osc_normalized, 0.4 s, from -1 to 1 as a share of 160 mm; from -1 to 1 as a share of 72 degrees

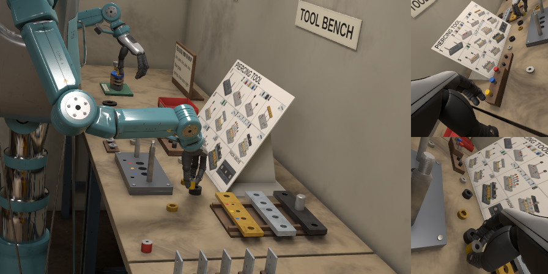R 479 -183 871, 0 0 -100, 54 84 0, 17, tips 15 29 124, 24 61 126, 6 61 125. L 278 432 1012, 0 0 -100, -91 42 0, 51, tips 15 -10 124, 24 -75 126, 6 -76 125. Base. Camera 325 -1789 1520, 10 95 -31, 99 -7 12

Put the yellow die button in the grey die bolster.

[-0.263, 0.497, 0.143, 0.000, 0.000, 0.000, 0.97, 0.007, 0.027, -0.006, -0.001, -0.010, -0.005, -0.005, -0.014, -0.002, -0.095, -0.163, -0.082, -0.002, -0.001, -0.222, 0.24, 0.000, -0.039, -0.008, 0.000, 0.041, -0.006, 0.000, 0.022, -0.006, 0.000, 0.000, 0.000]
